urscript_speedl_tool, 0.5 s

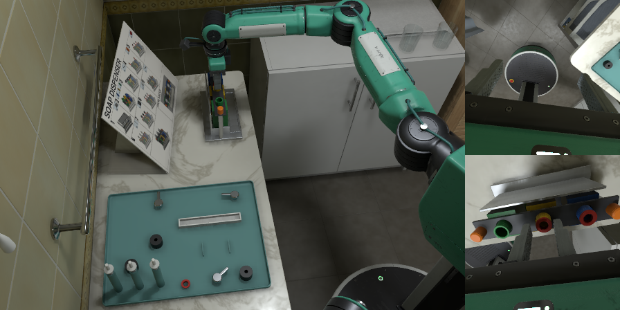R -50 1010 1069, 0 100 1, -11 -1 99, 32. L 141 814 174, 0 100 0, -57 0 83, 110. Base. Camera 1175, 0 79 61, 100 0 0

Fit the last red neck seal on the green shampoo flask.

speedl(in_tool([0.043, -0.184, -0.030, 0.00, 0.01, 0.00]), a=5) # right
rq_move(171) # right
speedl(in_tool([0.000, 0.000, 0.000, 0.00, 0.00, 0.00]), a=5) # left
rq_move(0) # left
set_base([0.000, 0.000, 0.000])
